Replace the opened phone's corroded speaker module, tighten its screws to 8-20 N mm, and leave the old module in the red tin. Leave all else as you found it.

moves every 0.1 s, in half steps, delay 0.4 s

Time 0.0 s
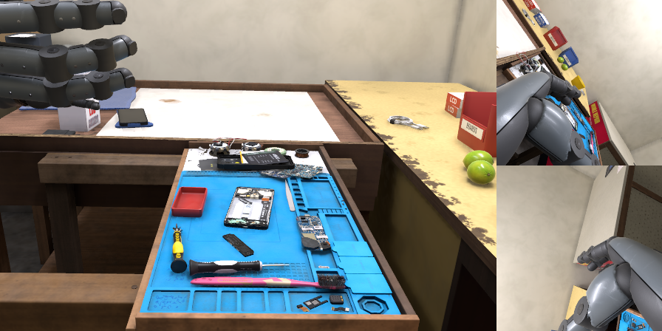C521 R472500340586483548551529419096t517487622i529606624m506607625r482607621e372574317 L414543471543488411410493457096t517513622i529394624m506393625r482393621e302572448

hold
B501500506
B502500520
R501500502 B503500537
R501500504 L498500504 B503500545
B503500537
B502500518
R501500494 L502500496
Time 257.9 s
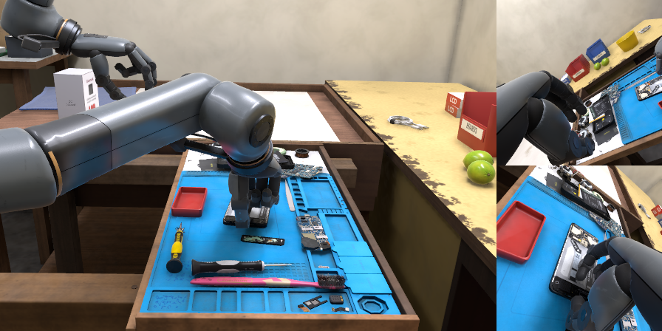C521 R505582412500600500531500595011t517527608i526565610m506545572r487540565e431536333 L450543465542590509412543482033t516478623i526428625m506428625r487460566e344460490

hold
Rt500504500i500495500
hold
Rt500504500
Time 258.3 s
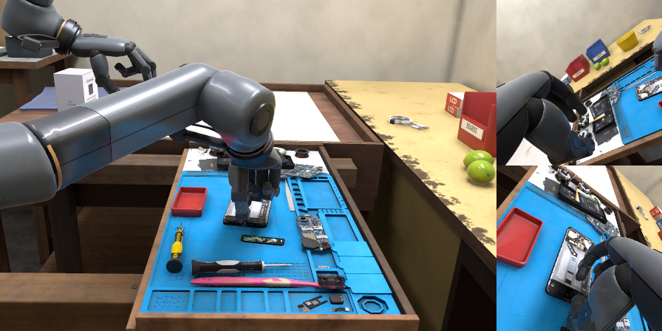C521 R505580412500600500531500595010t517528608i526564609m506544575r487540567e431535333 L450543465542590509412543482033t516478623i526428625m506428625r487460566e344460490

Ri500495500
Rt500502500
Rt500502500
Rt500503500
Rt500504500
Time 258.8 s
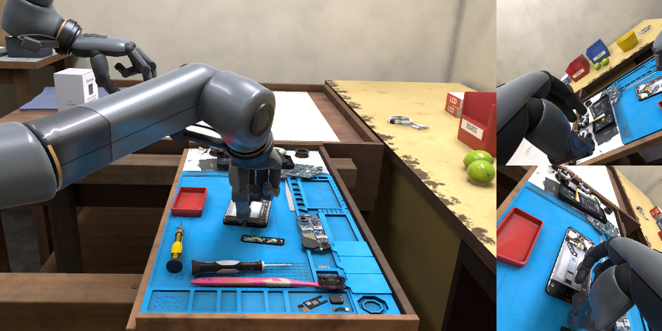C521 R505580412500600500531500595003t517532608i525559609m506544575r487540567e431535333 L450543465542590509412543482033t516478623i526428625m506428625r487460566e344460490

Rt500502499i500497499
Ri500499500
R498504501t500502499i500498499
R498510504t500501500i500501501
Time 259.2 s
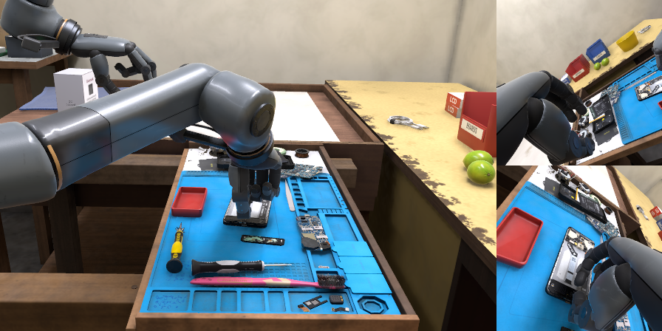C521 R505580412500600500531500595000t517535608i525556609m506544575r487540567e431535333 L450543465542590509412543482033t516478623i526428625m506428625r487460566e344460490

R498514504
R498512501
R500510500
R500506500
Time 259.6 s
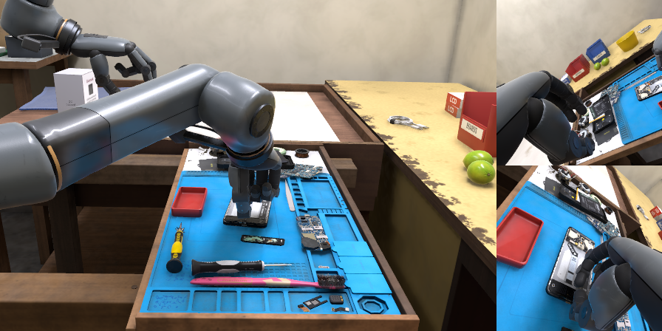C521 R505581412500600500531500595000t517537607i525554608m506544575r487540567e431536333 L450543465542590509412543482033t516478623i526428625m506428625r487460566e344460490

R500506500
R500506500
R499506498
R499508498
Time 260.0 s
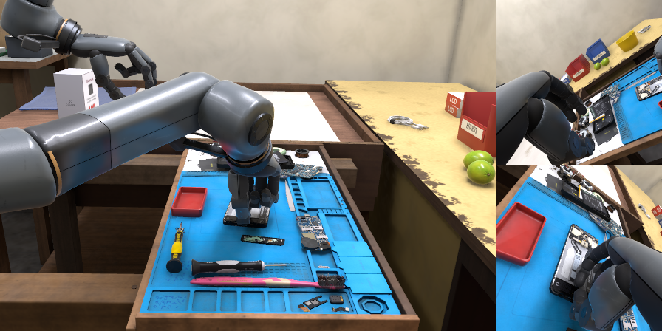C521 R505583413500600500531500595000t517537607i525555609m506544575r487540567e430536334 L450543465542590509412543482033t516478623i526428625m506428625r487460566e344460490

Rt500500501i500501500
hold
hold
R500510500
